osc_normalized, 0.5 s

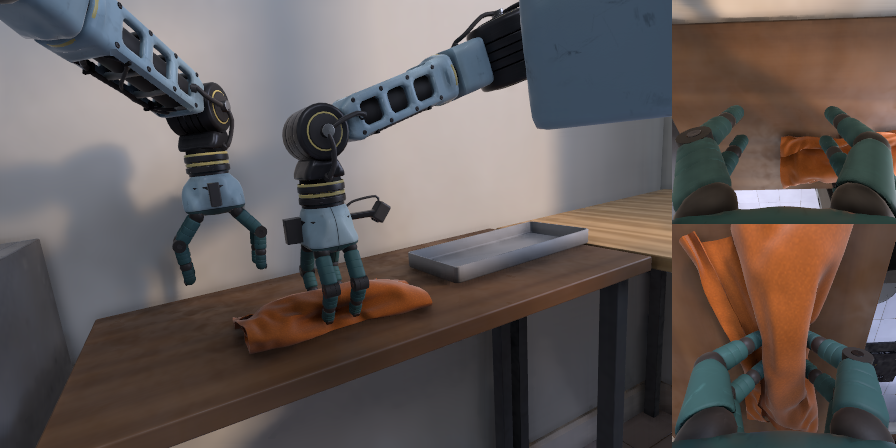R 403 101 21, 0 0 -100, -99 16 0, 31, tips 19 -25 130, 19 23 129, -19 23 130, -19 -23 129. L 539 203 73, 0 0 -100, -16 -99 0, 84, tips 19 50 131, 19 -50 131, -19 -50 131, -19 50 131. Base. Camera -17 326 216, 85 -49 -18, -51 -85 -11

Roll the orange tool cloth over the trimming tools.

[0.002, 0.000, -0.001, 0.000, 0.000, 0.000, 0.51, 0.000, -0.007, 0.007, 0.000, 0.032, 0.013, 0.000, 0.033, 0.014, 0.000, -0.027, 0.013, 0.002, 0.000, -0.002, 0.000, 0.000, 0.000, -0.50, 0.000, 0.000, 0.000, 0.000, 0.000, 0.000, 0.000, 0.000, 0.000, 0.000, 0.000, 0.000, 0.000, 0.000, 0.000]
